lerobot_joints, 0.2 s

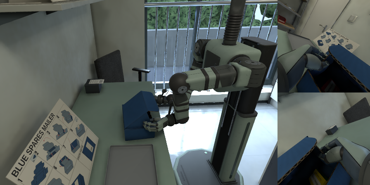R joints 5 15 122 105 -73 15 -93, 500 -114 102, 92 39 -6, 40 -92 1, 0, tips 13 33 103, 19 45 106, 5 46 105, -10 44 103. L joints 90 -3 12 109 -41 116 36, 500 113 105, 92 -38 -7, -39 -92 -3, 3, tips 13 -33 104, 18 -47 105, 1 -48 108, -11 -45 103. Torso joints 732. Base. Camera 620 853 693, -10 -87 -48, -99 13 -2
{"right_j1.pos": 4.9, "right_j2.pos": 14.9, "right_j3.pos": 122.2, "right_j4.pos": 104.6, "right_j5.pos": -72.6, "right_j6.pos": 15.2, "right_j7.pos": -92.8, "right_grip.pos": 0, "right_thumb_x.pos": 13.5, "right_thumb_y.pos": 33.1, "right_thumb_z.pos": 103.1, "right_index_x.pos": 18.9, "right_index_y.pos": 45.3, "right_index_z.pos": 106.5, "right_middle_x.pos": 5.0, "right_middle_y.pos": 46.1, "right_middle_z.pos": 105.4, "right_ring_x.pos": -9.8, "right_ring_y.pos": 43.7, "right_ring_z.pos": 103.0, "left_j1.pos": 90.1, "left_j2.pos": -2.6, "left_j3.pos": 12.3, "left_j4.pos": 108.8, "left_j5.pos": -40.9, "left_j6.pos": 116.4, "left_j7.pos": 35.9, "left_grip.pos": 3, "left_thumb_x.pos": 12.6, "left_thumb_y.pos": -32.7, "left_thumb_z.pos": 103.8, "left_index_x.pos": 18.1, "left_index_y.pos": -47.4, "left_index_z.pos": 105.4, "left_middle_x.pos": 0.6, "left_middle_y.pos": -48.1, "left_middle_z.pos": 107.5, "left_ring_x.pos": -10.7, "left_ring_y.pos": -45.4, "left_ring_z.pos": 102.9, "t1.pos": 732.3, "forward.pos": 0.0, "left.pos": 0.0, "turn_left.pos": 0.0}

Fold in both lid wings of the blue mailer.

{"right_j1.pos": 4.7, "right_j2.pos": 15.7, "right_j3.pos": 121.8, "right_j4.pos": 104.8, "right_j5.pos": -71.2, "right_j6.pos": 16.5, "right_j7.pos": -92.4, "right_grip.pos": 0, "right_thumb_x.pos": 17.3, "right_thumb_y.pos": 59.2, "right_thumb_z.pos": 90.0, "right_index_x.pos": 15.0, "right_index_y.pos": 22.2, "right_index_z.pos": 94.9, "right_middle_x.pos": 4.4, "right_middle_y.pos": 36.1, "right_middle_z.pos": 100.0, "right_ring_x.pos": -9.8, "right_ring_y.pos": 36.9, "right_ring_z.pos": 99.9, "left_j1.pos": 90.7, "left_j2.pos": -2.1, "left_j3.pos": 12.6, "left_j4.pos": 109.4, "left_j5.pos": -40.1, "left_j6.pos": 115.3, "left_j7.pos": 36.8, "left_grip.pos": 3, "left_thumb_x.pos": 13.0, "left_thumb_y.pos": -33.6, "left_thumb_z.pos": 103.5, "left_index_x.pos": 17.6, "left_index_y.pos": -48.4, "left_index_z.pos": 105.4, "left_middle_x.pos": 0.2, "left_middle_y.pos": -48.3, "left_middle_z.pos": 107.5, "left_ring_x.pos": -10.4, "left_ring_y.pos": -45.5, "left_ring_z.pos": 102.7, "t1.pos": 731.6, "forward.pos": 0.0, "left.pos": 0.0, "turn_left.pos": 0.0}
